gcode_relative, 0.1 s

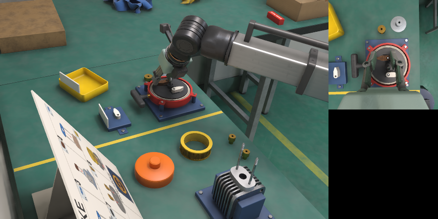R 734 488 66, 53 0 -85, 0 -100 0, 36. Base. Camera -44 912 643, 69 -39 -62, -45 -89 6

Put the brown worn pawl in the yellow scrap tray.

G91 G1 X0.1 Y0.1 Z3.9 A0.0 B0.0 C0.0 S0.0
